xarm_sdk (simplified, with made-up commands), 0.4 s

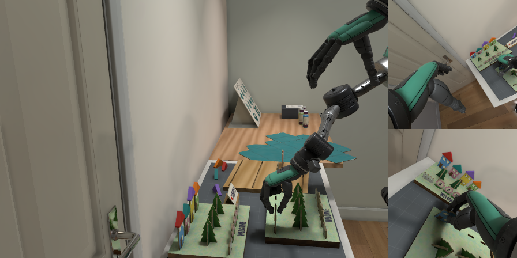R 478 191 99, 6 2 -100, 100 0 6, 8, tips 15 35 124, 24 58 125, 6 58 125, -10 43 56, -22 42 51. L 348 431 506, 0 0 -100, -100 -1 0, 96, tips 15 12 123, 21 -106 124, 4 -106 125, -13 -107 122, -28 -104 102. Base. Camera 485 1252 621, 20 -95 -25, -98 -20 -4
right.set_servo_cartesian([477.8, 190.7, 99.0, 176.4, -1.0, 89.9])
right.set_gripper_position(69)
right.move_thumb(14.6, 35.3, 124.1)
right.move_index(24.4, 57.8, 125.2)
right.move_middle(6.3, 58.2, 124.8)
right.move_ring(-9.9, 42.6, 56.5)
right.move_little(-22.0, 41.7, 51.3)
left.set_servo_cartesian([348.4, 430.6, 506.1, -179.8, 0.1, -89.6])
left.set_gripper_position(850)
left.move_thumb(15.0, 12.0, 123.1)
left.move_index(21.1, -105.7, 124.2)
left.move_middle(4.0, -106.2, 125.3)
left.move_ring(-12.5, -106.9, 121.5)
left.move_little(-28.2, -104.4, 102.2)
base.move(0.0, 0.0, 0.0)

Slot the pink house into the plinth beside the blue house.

right.set_servo_cartesian([477.0, 187.5, 113.7, 176.4, -1.0, 89.9])
right.set_gripper_position(133)
right.move_thumb(14.7, 31.1, 124.1)
right.move_index(23.3, 62.0, 125.1)
right.move_middle(6.3, 61.8, 124.8)
right.move_ring(-9.9, 40.6, 63.5)
right.move_little(-22.0, 40.5, 57.3)
left.set_servo_cartesian([348.3, 430.4, 506.2, -179.8, 0.1, -89.6])
base.move(0.0, 0.1, 0.0)
